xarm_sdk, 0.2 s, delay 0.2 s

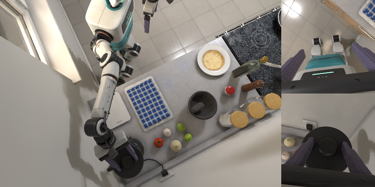R 422 -777 387, 54 -46 -71, -65 -76 0, 76. L 301 -47 340, 0 0 -100, 0 -100 0, 128. Camera 428 -594 1138, -6 17 -98, 95 31 0
right.set_servo_cartesian([422.1, -776.8, 386.8, -179.9, -45.0, -40.7])
right.set_gripper_position(503)
left.set_servo_cartesian([301.2, -47.1, 340.1, 180.0, 0.0, 0.0])
left.set_gripper_position(850)

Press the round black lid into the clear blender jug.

right.set_servo_cartesian([404.6, -762.1, 426.7, -179.9, -45.0, -40.7])
left.set_servo_cartesian([301.2, -47.2, 340.0, 180.0, 0.0, 0.0])
